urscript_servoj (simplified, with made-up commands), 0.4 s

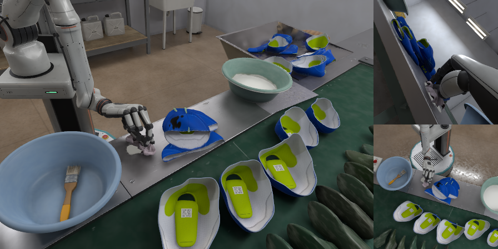R joints -52 46 130 28 -97 4, 441 500 823, 65 45 -61, 12 74 67, 0, tips 21 59 176, 34 75 180, 9 68 177, -14 61 79, -31 60 72. Torso joints 503. Camera 1092 543 1447, -76 12 -64, 10 99 6
servoj([-0.9116, 0.7984, 2.2726, 0.4935, -1.6955, 0.0745])
rq_move(255)
set_thumb([0.021, 0.059, 0.176])
set_index([0.034, 0.075, 0.180])
set_middle([0.009, 0.068, 0.177])
set_ring([-0.014, 0.061, 0.079])
set_little([-0.031, 0.060, 0.072])
set_torso([0.503])

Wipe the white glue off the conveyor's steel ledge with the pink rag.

servoj([-0.9423, 0.8045, 2.2813, 0.5261, -1.7064, 0.0830])
set_thumb([0.024, 0.083, 0.166])
set_index([0.030, 0.058, 0.173])
set_middle([0.008, 0.058, 0.171])
set_little([-0.030, 0.059, 0.072])
